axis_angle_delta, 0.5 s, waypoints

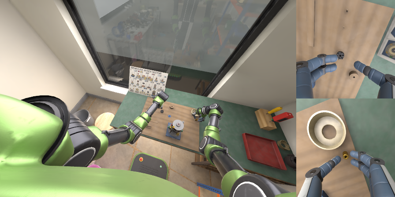R 608 -320 52, -3 -10 -99, -26 -96 10, 22, tips 0 -20 146, 12 19 147, -12 19 146. L 621 53 109, -3 -1 -100, 99 13 -3, 35, tips 0 27 130, 12 -26 131, -12 -26 131. Base. Camera 104 20 947, 54 17 -82, 29 -96 0

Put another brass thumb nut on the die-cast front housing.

right position: 0.1 0.0 -1.7; rotation: -0.18 -0.97 0.16 0.1; gripper: 2.3; thumb: 0.0 0.0 0.0; index: 0.0 0.0 0.0; middle: 0.0 0.1 0.0
left position: 0.0 0.0 0.0; gripper: 3.5; thumb: 0.0 0.0 0.0; index: 0.0 0.0 0.0; middle: 0.0 0.0 0.0
base: 0.0 0.0 0.0
